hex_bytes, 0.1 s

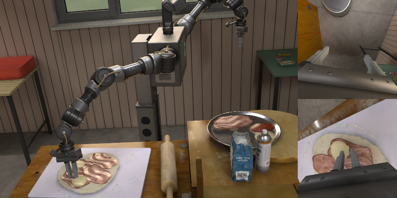R -429 932 1220, 9 94 -32, -96 17 22, 19. L 550 670 2164, 0 100 0, 20 0 98, 110. Base. Camera 978, -4 43 90, 100 9 0

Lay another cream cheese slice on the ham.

8177C27A57D07BF7FBD3E800800800800800800000800800800
